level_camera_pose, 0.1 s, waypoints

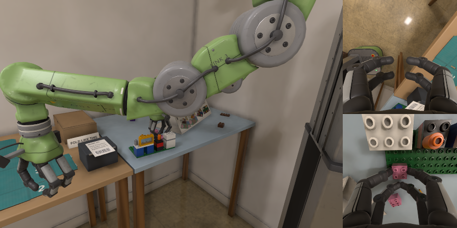R -45 438 906, 1 100 2, -85 2 -53, 25, tips 18 -20 146, 18 20 146, -18 5 146, -18 -4 146. L -285 344 401, 1 100 0, -91 1 41, 23, tips 19 19 130, 18 -20 130, -18 -19 131, -18 19 131. Base. Camera 467, 1 34 94, 100 -3 0
R489609476501600502415502447025t500500500i500500500m500500500r500500500 L429586350501600500409501541023t500500500i500500500m500500500r500500500 B500500500

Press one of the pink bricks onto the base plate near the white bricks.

R489610477501600502415502447010t500528486i500461478m500464473r500537471 L429586350501600500409501542022r500500499
